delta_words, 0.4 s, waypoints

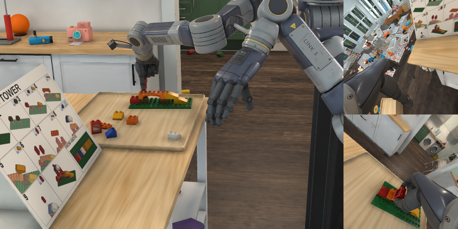R -118 536 1718, 0 100 0, 9 0 100, 13, tips 15 28 124, 15 68 125, 7 45 63, -10 42 56, -22 41 51. L 114 385 1020, 0 100 0, 78 0 62, 96, tips 15 12 123, 21 -106 124, 4 -106 125, -13 -107 122, -28 -104 102. Base. Camera 617, -1 36 93, 100 4 0

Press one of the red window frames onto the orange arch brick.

R right 4 down 8 away 1 tipaway 0 close 13t505535485i506465484m500500500r500499500l501499501 L right 0
